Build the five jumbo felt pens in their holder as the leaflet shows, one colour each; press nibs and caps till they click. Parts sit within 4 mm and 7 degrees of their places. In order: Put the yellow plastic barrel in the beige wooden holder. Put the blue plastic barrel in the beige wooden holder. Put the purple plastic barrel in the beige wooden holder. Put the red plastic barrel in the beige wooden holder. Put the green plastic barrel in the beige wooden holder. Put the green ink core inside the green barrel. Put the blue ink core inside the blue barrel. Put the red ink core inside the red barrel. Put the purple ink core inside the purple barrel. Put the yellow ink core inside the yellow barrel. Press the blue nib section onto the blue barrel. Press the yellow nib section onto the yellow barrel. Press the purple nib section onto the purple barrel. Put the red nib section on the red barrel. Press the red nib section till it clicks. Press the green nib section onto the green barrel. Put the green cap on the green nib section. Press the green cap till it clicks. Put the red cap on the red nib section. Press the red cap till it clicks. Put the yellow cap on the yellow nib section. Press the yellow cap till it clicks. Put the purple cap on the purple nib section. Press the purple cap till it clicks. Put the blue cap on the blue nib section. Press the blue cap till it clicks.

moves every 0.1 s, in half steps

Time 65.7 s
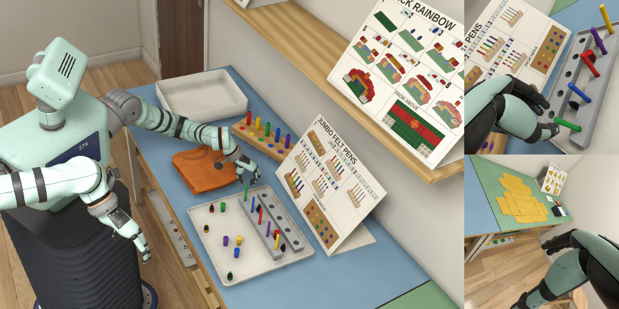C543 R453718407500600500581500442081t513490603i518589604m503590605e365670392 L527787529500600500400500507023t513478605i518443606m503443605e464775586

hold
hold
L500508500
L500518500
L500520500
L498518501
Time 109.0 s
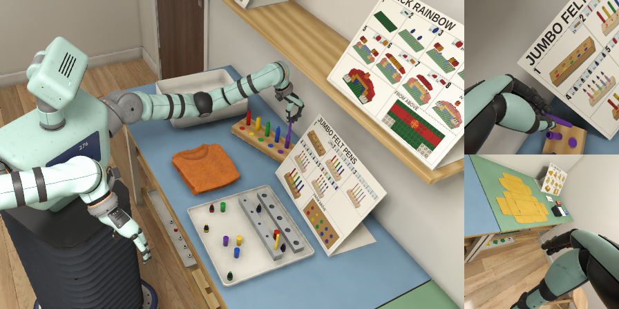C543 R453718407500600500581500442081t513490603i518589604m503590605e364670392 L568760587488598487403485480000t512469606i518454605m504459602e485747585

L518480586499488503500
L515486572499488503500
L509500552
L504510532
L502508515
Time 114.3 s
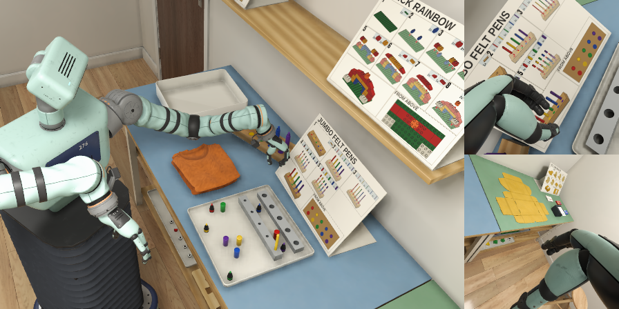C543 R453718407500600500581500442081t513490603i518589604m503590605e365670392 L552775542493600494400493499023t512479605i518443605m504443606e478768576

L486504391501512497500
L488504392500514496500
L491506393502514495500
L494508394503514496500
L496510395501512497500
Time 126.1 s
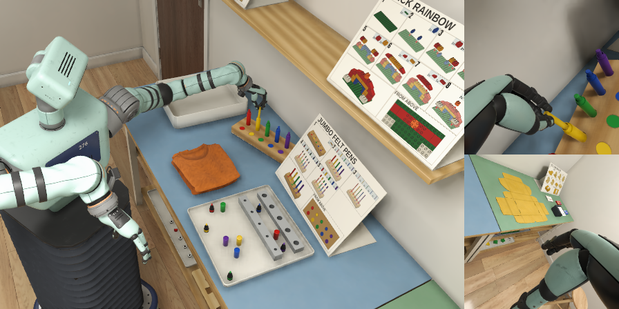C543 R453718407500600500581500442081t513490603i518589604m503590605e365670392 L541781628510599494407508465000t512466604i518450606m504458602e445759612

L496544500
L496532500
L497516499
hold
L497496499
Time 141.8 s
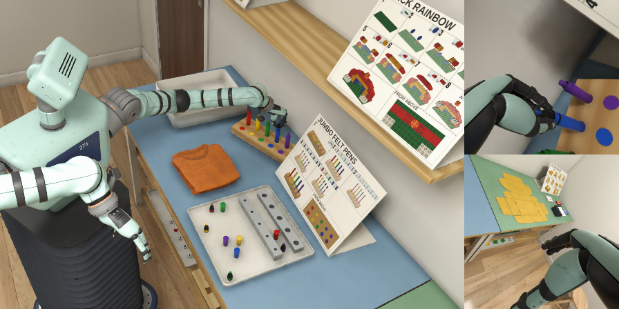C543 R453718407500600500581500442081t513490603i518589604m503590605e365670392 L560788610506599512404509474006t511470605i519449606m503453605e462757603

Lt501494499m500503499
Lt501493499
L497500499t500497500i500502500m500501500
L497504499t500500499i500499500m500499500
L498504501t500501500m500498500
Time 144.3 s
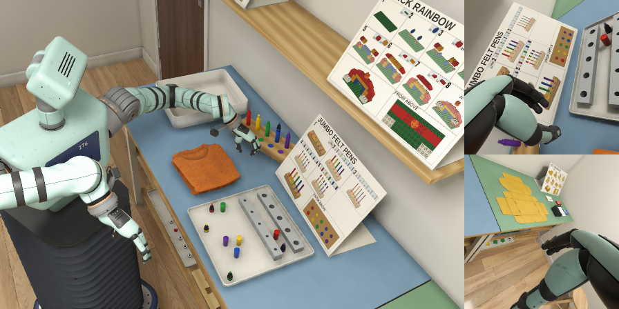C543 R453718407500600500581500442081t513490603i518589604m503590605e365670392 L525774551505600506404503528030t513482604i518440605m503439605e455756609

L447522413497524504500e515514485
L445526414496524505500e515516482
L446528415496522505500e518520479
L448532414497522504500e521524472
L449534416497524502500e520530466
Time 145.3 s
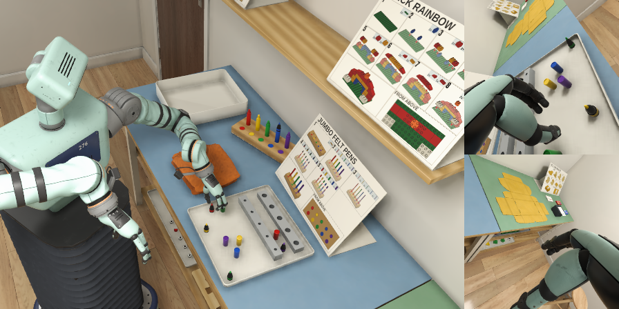C543 R453718407500600500581500442081t513490603i518589604m503590605e365670392 L498795506501600501424500565030t513482604i518440605m503439605e463772591

L465538446497518502500
L476534461497512502500
L485530476498504501500
L491518491
hold
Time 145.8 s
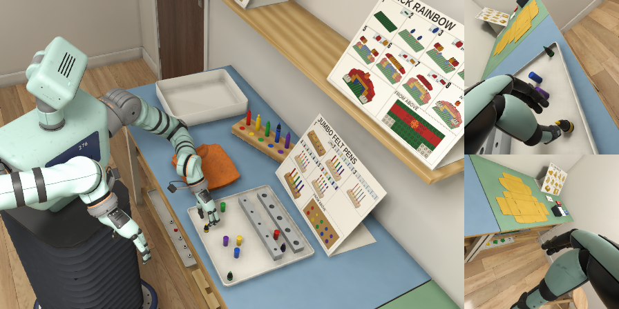C543 R453718407500600500581500442081t513490603i518589604m503590605e365670392 L493803499500600500429500570030t513482604i518440605m503439605e460779585

L498498501
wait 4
L501498502
hold
hold
L497508504
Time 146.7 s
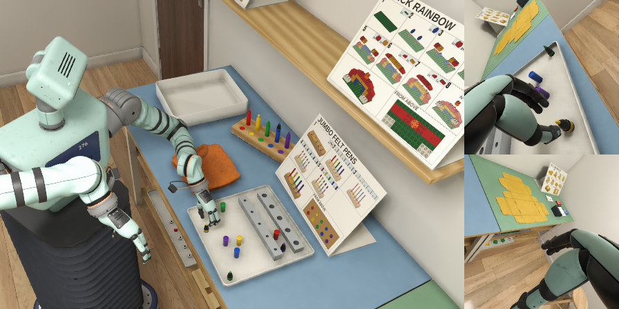C543 R453718407500600500581500442081t513490603i518589604m503590605e365670392 L494804499500600500429500570030t513482604i518440605m503439605e460779585

L496518505
L496526505
L496530505
L497528502
L497522499
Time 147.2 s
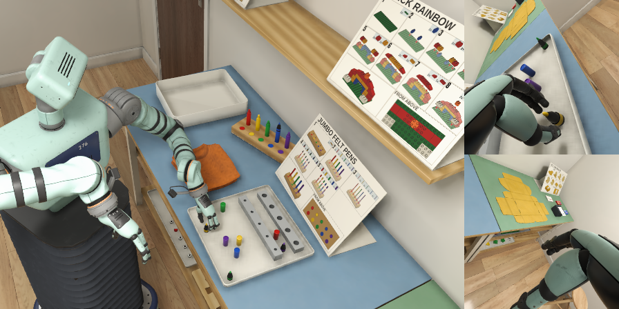C543 R453718407500600500581500442081t513490603i518589604m503590605e365670392 L493811500500600500429500570030t513482604i518440605m503439605e456780586

L498512501
hold
hold
hold
Lt500493501i501504501m500504501
Lt500494501
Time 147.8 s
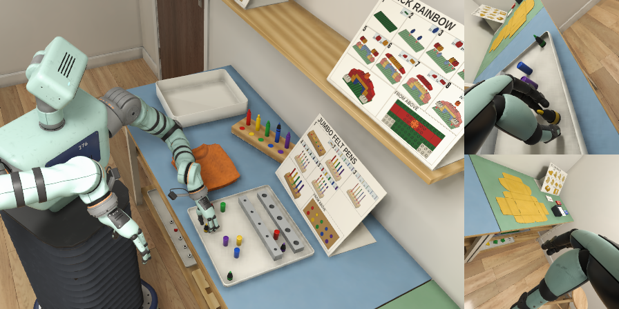C543 R453718407500600500581500442081t513490603i518589604m503590605e365670392 L493813500500600500429500570028t513481605i518440605m503440605e455781586

Lt500493501m500504501
Lt501492499i500504500m500505500
Lt501491499i500504500m500505500
Li499504500m500506499
Li499504500m500506499
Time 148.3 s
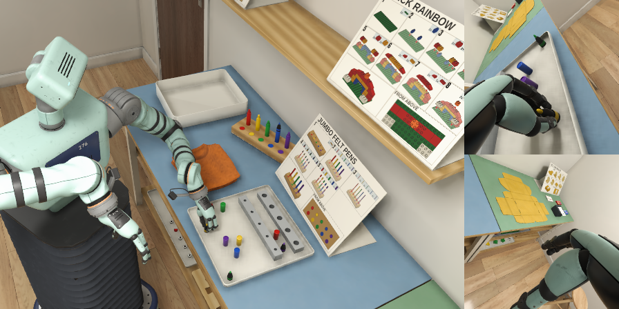C543 R453718407500600500581500442081t513490603i518589604m503590605e365670392 L493813500500600500429500570010t514470605i519446606m503448606e455781586

Lt500495499i499504500m500506499
Lt500492498m500506499
Lt500489497i500505499m500506498
Lt500488497i500506499m500506498
Lt499487496
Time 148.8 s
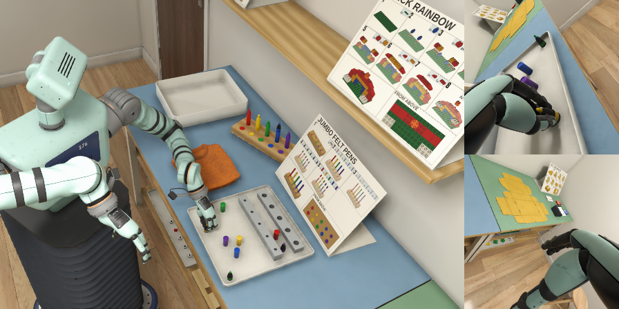C543 R453718407500600500581500442081t513490603i518589604m503590605e365670392 L493813500500600500429500570006t514468605i519447607m503452606e455781586

L498496501m501505498
L498482501
L499466498
L499458498
L498460501
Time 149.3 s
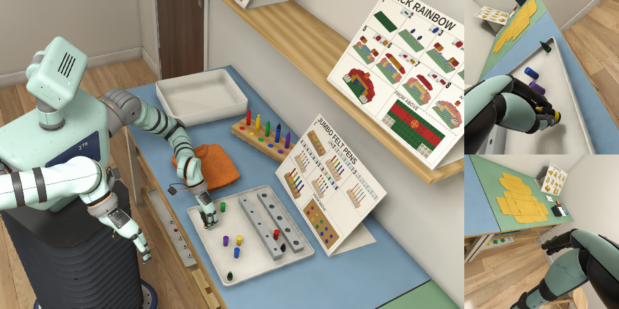C543 R453718407500600500581500442081t513490603i518589604m503590605e365670392 L493806500500600500429500570005t513466605i519446607m503451606e458779586

L498474501
hold
hold
hold
L503492510500498500500
L510484522500494500500
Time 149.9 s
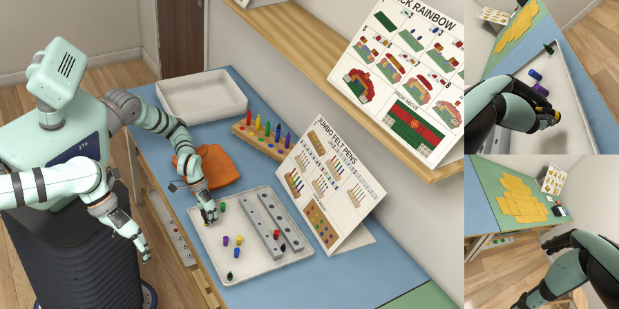C543 R453718407500600500581500442081t513490603i518589604m503590605e365670392 L494804500500600500428500570005t513466605i519446607m503451606e459778587

L521480546501488497500
L531476568501484497500
L538474582501480497500e478468551
L542474589502476495500
L542476593502476495500
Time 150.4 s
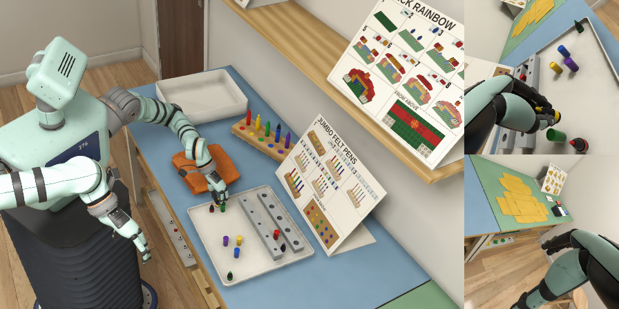C543 R453718407500600500581500442081t513490603i518589604m503590605e365670392 L502799517502600500419501559005t513466605i519446607m503451606e455770599

L540478592503478496500
L538478593503476496500
L538478593502472495500e465480531
L537478596502472495500e463486525
L536478594502474495500e467484523
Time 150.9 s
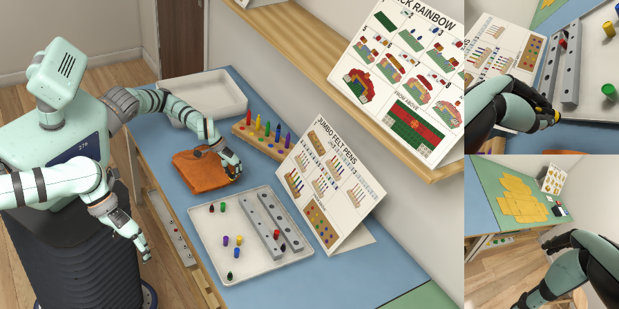C543 R453718407500600500581500442081t513490603i518589604m503590605e365670392 L515792545506600502407505536005t513466605i519446607m503451606e445762610

L536478594503474494500e473486517
L535478595504474495500e476488515
L533478596503474496500e479490512
L531478597502474495500
L529480598503476496500
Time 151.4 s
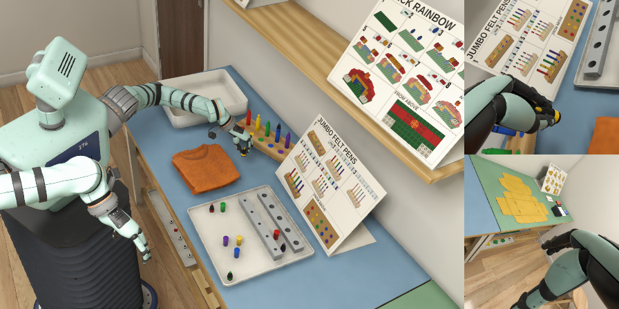C543 R453718407500600500581500442081t513490603i518589604m503590605e365670392 L525787572509599505401508512005t513466605i519446607m503451606e438758615

L529480598503476496500
L528478596502474495500
L527478597502474495500
L525478598504474495500
L525478598504474495500
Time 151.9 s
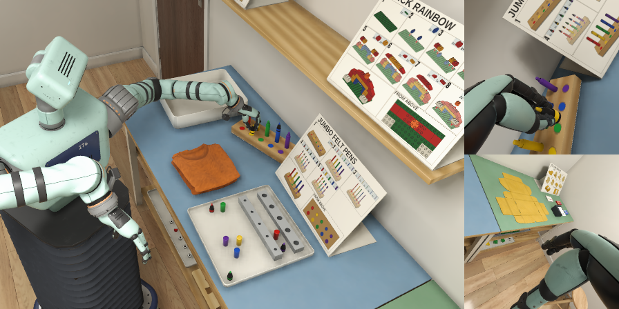C543 R453718407500600500581500442081t513490603i518589604m503590605e365670392 L533781600511599508401512489005t513466605i519446607m503451606e437754617

L523480599503474496500
L521480596503476496500
L516484583503476496500
L513492564503478496500
L509504545503488496500
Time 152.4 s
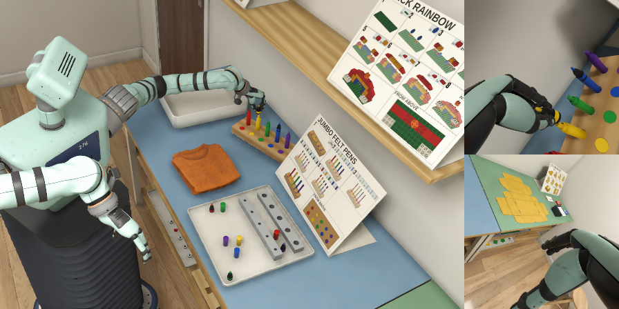C543 R453718407500600500581500442081t513490603i518589604m503590605e365670392 L539777622511599511406514469005t513466605i519446607m503451606e440752617

L505514529
L502510515502498499500
hold
hold
hold
hold
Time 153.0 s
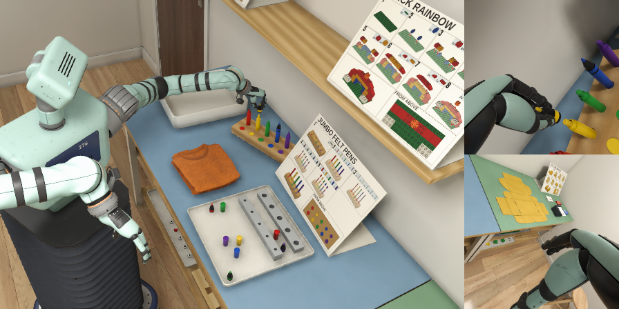C543 R453718407500600500581500442081t513490603i518589604m503590605e365670392 L541780628512598513407516466005t513466605i519446607m503451606e441753616

hold
L495496498
hold
L497496499
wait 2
L497508499
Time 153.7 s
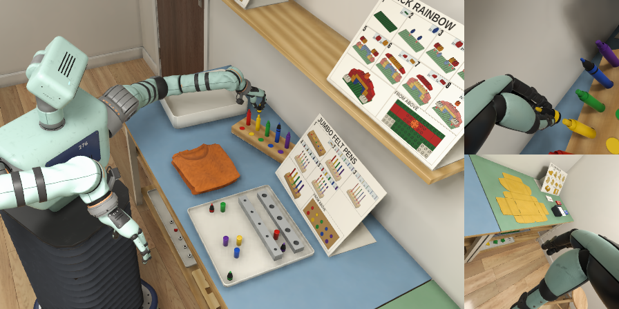C543 R453718407500600500581500442081t513490603i518589604m503590605e365670392 L540780628512598513407516466005t513466605i519446607m503451606e440753616

L497520499
L496524497
L496524497501500502500
L497516499
L499506503
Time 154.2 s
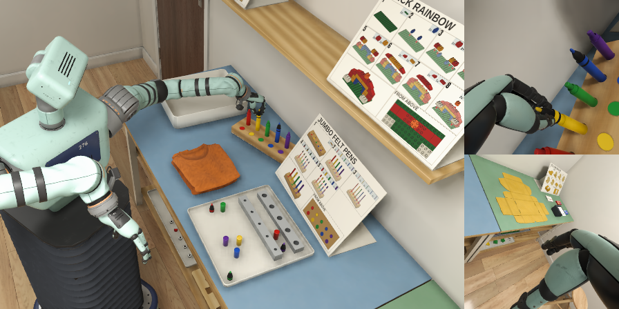C543 R453718407500600500581500442081t513490603i518589604m503590605e365670392 L540787628511599513407515466005t513466605i519446607m503451606e440756615

L500500504495500503500
L503498505487500510500
L505498509479500516500
L505498509477500517500
L499498503492500507500
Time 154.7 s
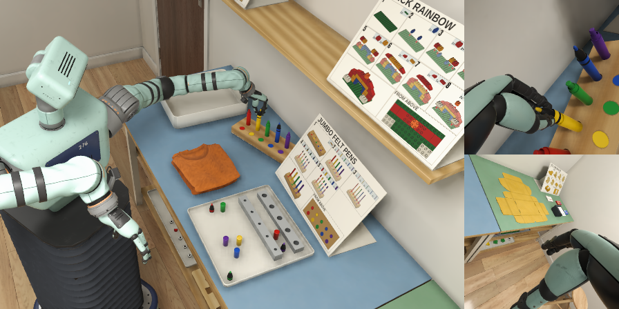C543 R453718407500600500581500442081t513490603i518589604m503590605e365670392 L542787629500600499406500465005t513466605i519446607m503451606e446752615

L494500494510500492500
L491502491521500484500
L488502491522500481500
L492500493514500488500
hold
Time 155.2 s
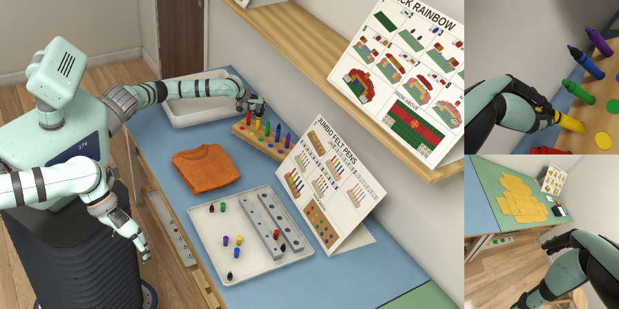C543 R453718407500600500581500442081t513490603i518589604m503590605e365670392 L541788628512598513407516466005t513466605i519446607m503451606e440756615

hold
hold
hold
L496500500
L496506500
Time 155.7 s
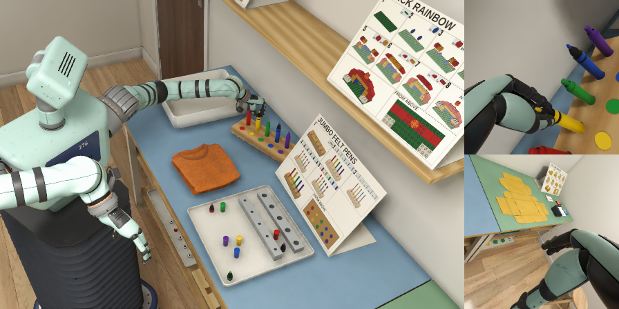C543 R453718407500600500581500442081t513490603i518589604m503590605e365670392 L541789628512598513407515466005t513466605i519446607m503451606e440756615

L497510499
L497514499t497501499
L498516501t497502499
L498518501t497503500i499506499
L498518501m500503499
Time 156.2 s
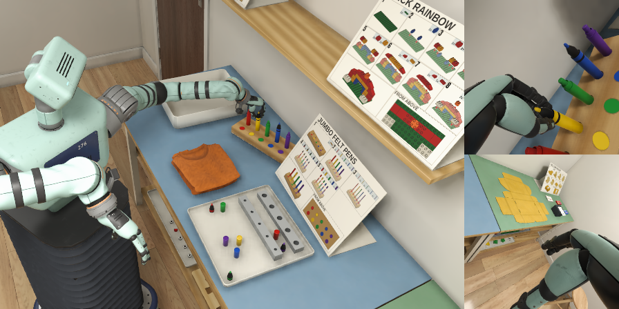C543 R453718407500600500581500442081t513490603i518589604m503590605e365670392 L541790627512598513407516466008t510471605i519446608m503454605e440757614

L497514502t499497499
L498496501t502491498m500500501
L497480499
L496474497t503494500
L495476498t504493499
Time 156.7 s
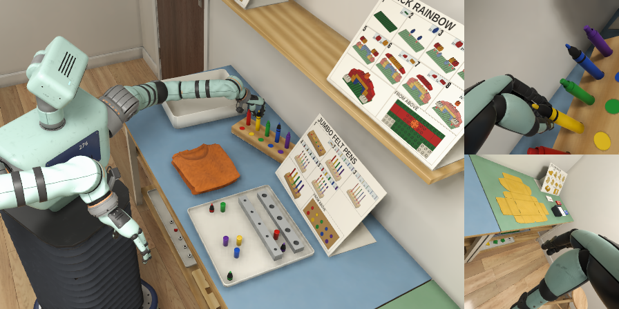C543 R453718407500600500581500442081t513490603i518589604m503590605e365670392 L541789628512598513407516466007t509469605i519446608m503454606e440757615

L496484500t505491499
Lt505489497
Lt505490498
Lt504495499
hold
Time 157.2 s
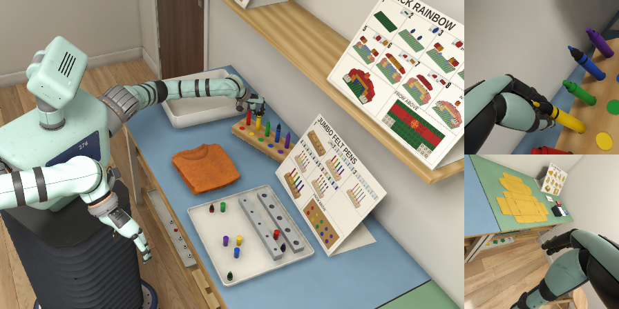C543 R453718407500600500581500442081t513490603i518589604m503590605e365670392 L541788628512598513407515466006t512468606i519444608m503454606e440756615

L497496499
L497500499
L497506499
L498510501
L498512501
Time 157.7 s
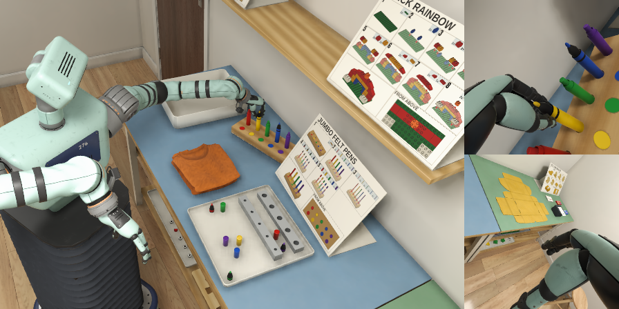C543 R453718407500600500581500442081t513490603i518589604m503590605e365670392 L541790628511598513407515466006t513468606i519444608m503454606e440757614

L497508499
hold
hold
L497496499t500499499i499506499
Li500502500
